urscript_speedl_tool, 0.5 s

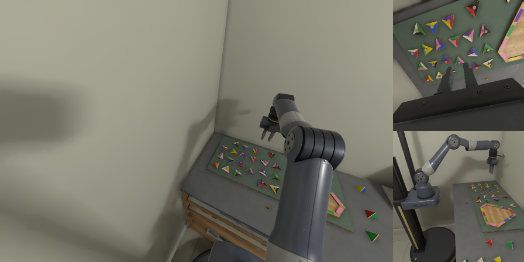R 387 521 537, 0 100 -1, 90 0 -44, 24. Base. Camera 768, 0 66 75, 100 0 0

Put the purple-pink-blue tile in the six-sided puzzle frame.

speedl(in_tool([0.018, -0.045, 0.039, 0.00, 0.00, -0.25]), a=5)
rq_move(200)
set_base([0.000, 0.000, 0.000])
